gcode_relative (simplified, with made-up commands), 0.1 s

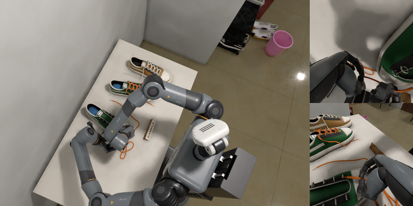R 441 3 66, 57 -8 -82, -60 -72 -34, 0, tips 18 39 108, 24 50 109, 6 45 63, -14 43 56. L 416 81 73, -67 -67 -32, 19 -57 80, 0, tips 18 -40 108, 24 -51 110, 6 -45 64, -14 -43 56. Base. Camera 238 274 1452, 8 -35 -93, -86 -50 11

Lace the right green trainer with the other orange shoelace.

T1 G91 G1 X1.7 Y1.1 Z-0.7 A0.4 B2.3 C-3.5 S0.0
T2 G91 G1 X2.1 Y-0.8 Z0.4 A-1.1 B1.0 C-0.6 S0.0
